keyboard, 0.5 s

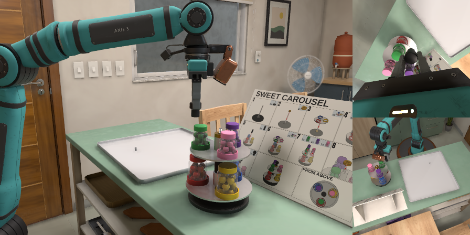R 54 145 785, 0 100 1, 0 -1 100, 32. Camera 400, 0 23 97, 100 0 0

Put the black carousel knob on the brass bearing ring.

> d14 f2 s29 e3 x10
